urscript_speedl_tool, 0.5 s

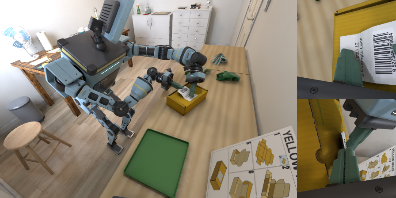R 161 497 657, 80 19 -58, 14 -98 -13, 0. L 214 504 598, -25 71 -66, -38 56 74, 0. Base. Camera 594, -5 66 75, 100 7 0

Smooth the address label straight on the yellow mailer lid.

speedl(in_tool([0.000, 0.001, -0.001, 0.00, 0.00, 0.00]), a=5) # right
rq_move(231) # right
speedl(in_tool([0.000, 0.000, 0.000, 0.00, 0.00, 0.00]), a=5) # left
rq_move(255) # left
set_base([0.000, 0.000, 0.000])
